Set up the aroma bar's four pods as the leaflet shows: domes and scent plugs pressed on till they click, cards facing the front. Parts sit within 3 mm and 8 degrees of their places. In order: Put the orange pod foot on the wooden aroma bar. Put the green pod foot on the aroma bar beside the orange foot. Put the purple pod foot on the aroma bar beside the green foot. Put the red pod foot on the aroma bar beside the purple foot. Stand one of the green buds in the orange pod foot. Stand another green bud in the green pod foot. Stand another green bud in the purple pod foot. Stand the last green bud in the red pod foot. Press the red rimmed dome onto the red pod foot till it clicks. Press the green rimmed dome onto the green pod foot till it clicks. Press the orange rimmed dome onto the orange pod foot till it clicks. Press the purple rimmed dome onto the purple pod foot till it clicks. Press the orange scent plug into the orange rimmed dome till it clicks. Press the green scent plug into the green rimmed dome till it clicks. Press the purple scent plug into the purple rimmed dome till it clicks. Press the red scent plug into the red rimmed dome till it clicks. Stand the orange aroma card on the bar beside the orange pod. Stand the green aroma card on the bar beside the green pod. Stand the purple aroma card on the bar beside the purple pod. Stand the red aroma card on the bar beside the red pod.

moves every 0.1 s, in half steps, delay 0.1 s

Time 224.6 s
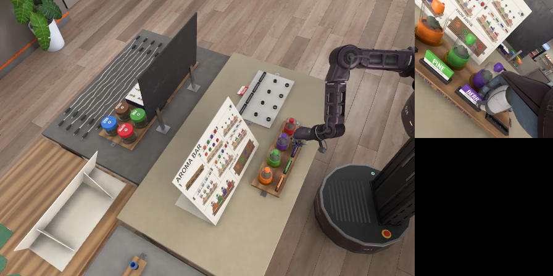C557 R575789422494600504411493546000t512533604i520545605m504545605r491535547l482535543e609702460

hold
Rt500513495i498493497m500493497r500501500
Rt500505499i499498499m500498499
Rt500499500i500501500m500501500r500499500
Rt500497500i501503500m500503500r500499500
Rt500495500i500505500m500505500
Rt501494500i500506500m500507500r500500503l500498502
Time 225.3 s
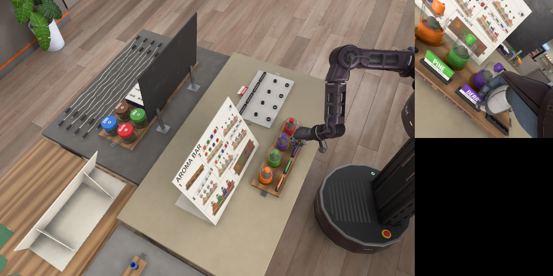C557 R575789422494600504411493546004t512531605i520547605m504547605r492535547l482535543e609702460

Rt501496500m501505500r500499503l500499502
Rr500499506l500498505
R503496499l501499503
R505478498e504480497
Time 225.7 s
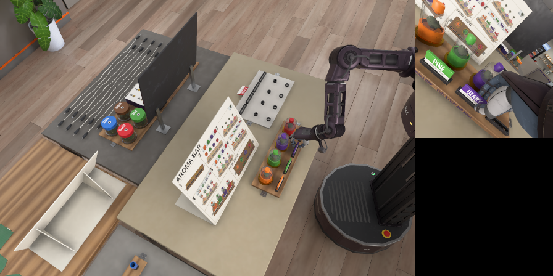C557 R575789422494600504411493546015t513526605i520553605m505553605r492534551l482534545e609702460

R506456496r500500502l500500501e507464499
R507436494l500500502e513450506
R504426495r500500502
R504430497
